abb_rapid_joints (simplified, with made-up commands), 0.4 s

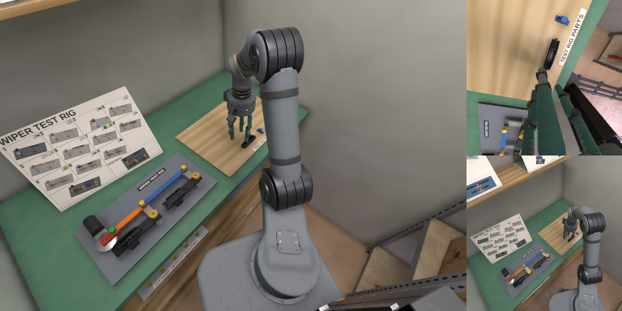R joints 24 -20 26 105 -15 57 -19, 555 -89 104, -1 0 -100, -1 -100 0, 52. Torso joints 745. Camera 10 143 732, 57 -21 -79, -35 -94 0
MoveAbsJ [23.9,-19.7,25.7,105.5,-15.2,57.4,-19.1], v10, fine, tool0;
g_MoveTo 51.6;
Set_torso [745.4];

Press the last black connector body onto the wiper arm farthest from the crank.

MoveAbsJ [26.6,-16.5,34.6,98.0,-14.9,55.2,-24.0], v200, fine, tool0;
